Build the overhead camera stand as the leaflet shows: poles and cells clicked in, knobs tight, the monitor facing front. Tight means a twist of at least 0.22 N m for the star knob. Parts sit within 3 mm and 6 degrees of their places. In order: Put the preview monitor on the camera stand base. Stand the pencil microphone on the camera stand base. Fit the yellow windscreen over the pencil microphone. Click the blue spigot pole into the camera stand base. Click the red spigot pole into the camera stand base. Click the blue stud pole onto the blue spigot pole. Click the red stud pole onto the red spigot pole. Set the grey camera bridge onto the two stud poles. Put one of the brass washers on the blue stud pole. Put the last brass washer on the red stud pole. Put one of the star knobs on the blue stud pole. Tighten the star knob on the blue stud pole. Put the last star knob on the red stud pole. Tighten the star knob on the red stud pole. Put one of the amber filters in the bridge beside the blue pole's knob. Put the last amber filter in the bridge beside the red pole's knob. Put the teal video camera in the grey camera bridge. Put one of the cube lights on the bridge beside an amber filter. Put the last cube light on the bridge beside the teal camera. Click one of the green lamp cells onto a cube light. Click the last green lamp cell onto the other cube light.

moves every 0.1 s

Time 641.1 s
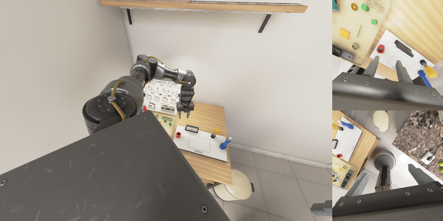C549 R585579238500600500554500416110e617499184 L528661375501599485600500506047e474570382 E558549

L448501526502517500500
L448501526502517500500
L448501526502517500500
L448501526502517500500
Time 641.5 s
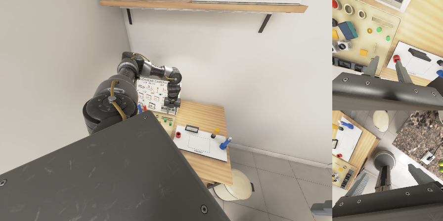C549 R585579237500600500554500416110e617499184 L507662385498599488598500482047e458566382 E558549

L449501526502517500500
L449501526502517500500
L449501526502517499500
L448501526503517499500
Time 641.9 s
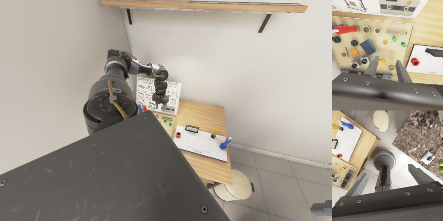C549 R585579237500600500554500416110e617499184 L486662396496600491591500459047e443563379 E558549

L449501526503516499500
L449501526502517499500
L449501526502517499500
L449501526502517499500
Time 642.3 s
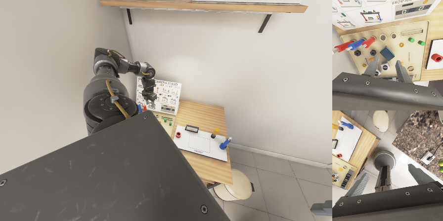C549 R585579237500600500554500416110e617499184 L465663407496600495579500438047e432560375 E558549

L449501526502517499500
L449501526502517498500
L450500526502517498500
L449500526502517499500
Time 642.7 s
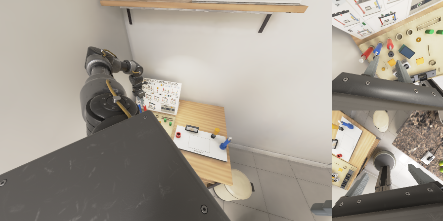C549 R585579237500600500554500416110e617499184 L444663417498600498561500421047e425558372 E558549

L451501525501516499500
L456501523501515498500
L465505518501512499500
L478511511501508499500
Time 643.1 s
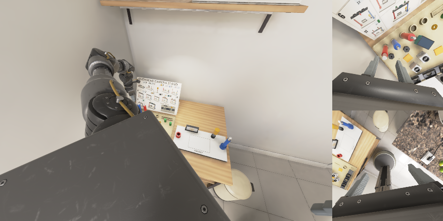C549 R585579237500600500554500416110e617499184 L427665426500600499545499411047e426560372 E558549

L489512505501504500500
L496506502
hold
hold
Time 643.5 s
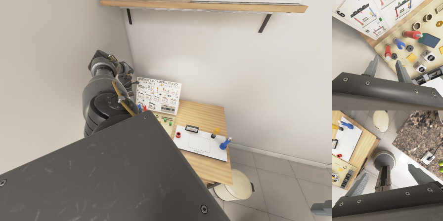C549 R585579237500600500554500416110e617499184 L425667427500600500543500410047e428563373 E558549

hold
L500500500
L500503500
L500514500
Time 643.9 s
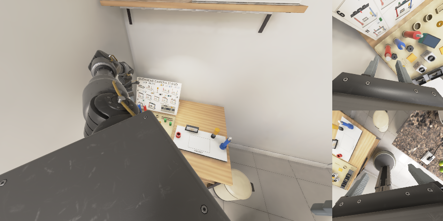C549 R585579238500600500554500416110e617499184 L425668427500600500543500410047e428563373 E558549

L500525499
L500529499
L500526500
L500525500
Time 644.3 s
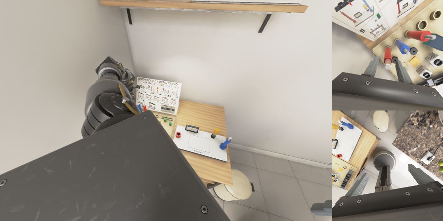C549 R585579237500600500554500416110e617499184 L425679426500600500543500410047e433570374 E558549

L500524499
L500522499
L500518500
L500511500
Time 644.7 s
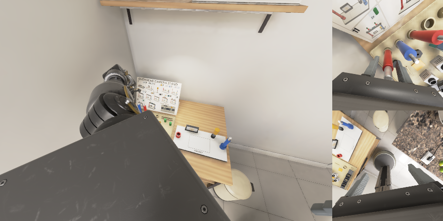C549 R585579237500600500554500416110e617499184 L425688426500600500543500410047e437579374 E558549

hold
hold
L500500500500500500460
L500500500500500500460
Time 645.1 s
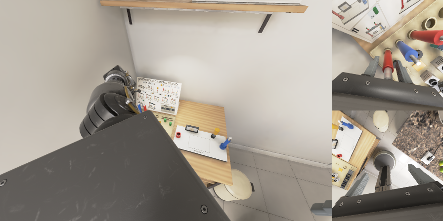C549 R585579238500600500554500416110e617499184 L425688427500600500543500410047e438580374 E558549

L500500500500500500460
hold
L500500500500500500469
hold
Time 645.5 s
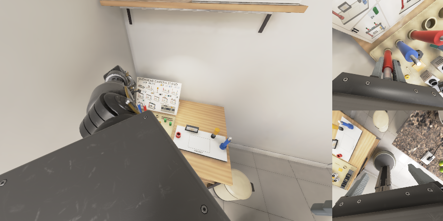C549 R585579237500600500554500416110e617499184 L425688427500600500543500410024e438580374 E558549

L500498499
L500492500
L500484500
L500482500
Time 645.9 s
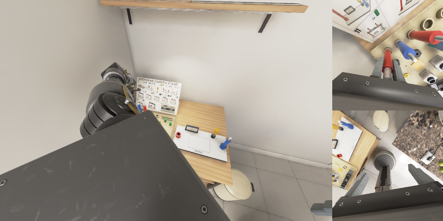C549 R585579237500600500554500416110e617499184 L425684426500600500543500410024e436577374 E558549

L500484500
L500491500
L500496500
hold
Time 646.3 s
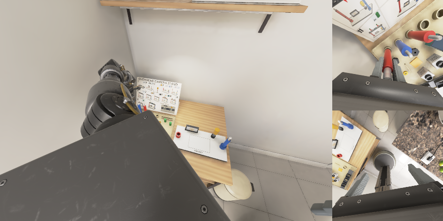C549 R585579238500600500554500416110e617499184 L425681427500600500543500410024e435573374 E558549

hold
hold
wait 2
L499499499
hold
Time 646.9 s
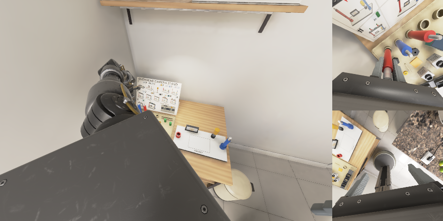C549 R585579237500600500554500416110e617499184 L425681426500600500543500410024e434573374 E558549

L499499499
hold
hold
hold
L503485495
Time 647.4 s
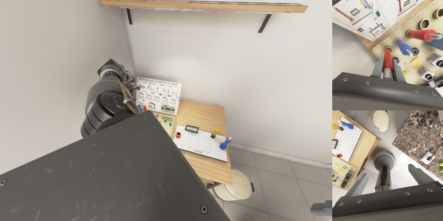C549 R585579237500600500554500416110e617499184 L425681426500600500543500410024e434573374 E558549

L505471488
L511471473
L517481457
L521491448
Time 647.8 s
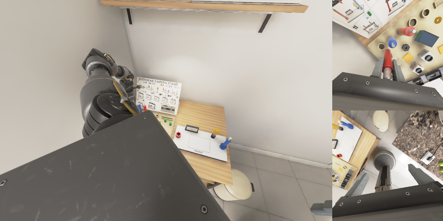C549 R585579237500600500554500416110e617499184 L429672416499600500543501410024e422559370 E558549

L523496446
L524499445
L523499445
L522500445500501499500e488493492
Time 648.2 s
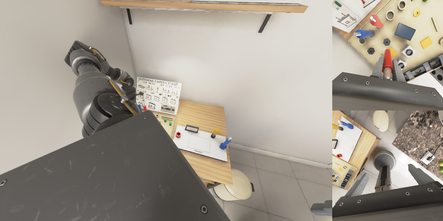C549 R585579237500600500554500416110e617499184 L438671394500600501543501410024e414551365 E558549

L522500445e491495493
L522499444e495498496
L523499444499500500500
L526499447
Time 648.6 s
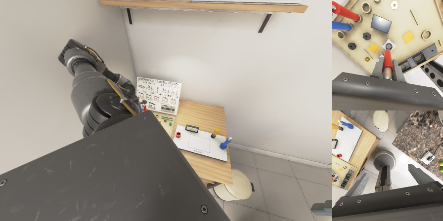C549 R585578238500600500554500416110e617499185 L448670372500600501543501409024e412550364 E558549

L531500449
L537500454
L543499461
L550499472499501500500
